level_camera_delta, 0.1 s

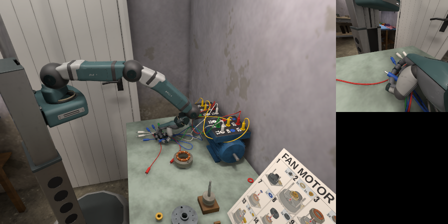R -61 651 832, -33 81 -48, -83 0 56, 0, tips 17 36 105, 19 57 107, 6 45 63. Base. Camera 657, -2 49 87, 100 3 0

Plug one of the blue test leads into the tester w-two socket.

R503468503498502489499t502510496i502490495m500500500 B500500500
